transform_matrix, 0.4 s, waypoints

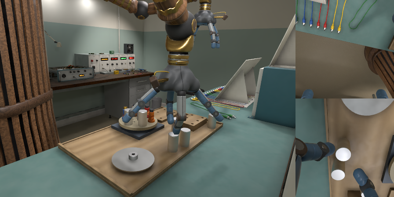R 598 -274 99, -1 0 -100, -17 99 0, 53, tips 0 -36 179, 145 0 159, 0 36 179, -146 0 158. L 778 326 338, 0 0 -100, 37 -93 0, 195, tips 0 110 179, 110 0 179, 0 -110 179, -110 0 179. Camera 548 -838 330, -5 96 -26, 100 6 3
right matrix: -0.986 -0.169 -0.006 0.598 -0.169 0.986 0.003 -0.274 0.006 0.004 -1.000 0.099; gripper: 0.053; thumb: 0.000 -0.036 0.179; index: 0.145 0.000 0.159; middle: 0.000 0.036 0.179; ring: -0.146 0.000 0.158
left matrix: 0.929 0.370 -0.002 0.778 0.370 -0.929 0.001 0.326 -0.001 -0.002 -1.000 0.338; gripper: 0.195; thumb: 0.000 0.110 0.179; index: 0.110 0.000 0.179; middle: 0.000 -0.110 0.179; ring: -0.110 0.000 0.179

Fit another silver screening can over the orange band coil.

right matrix: -0.985 -0.173 0.001 0.599 -0.173 0.985 -0.003 -0.275 0.000 -0.003 -1.000 0.098; index: 0.146 0.000 0.158; ring: -0.145 0.000 0.158
left matrix: 0.929 0.371 -0.002 0.777 0.371 -0.929 0.001 0.326 -0.002 -0.001 -1.000 0.338
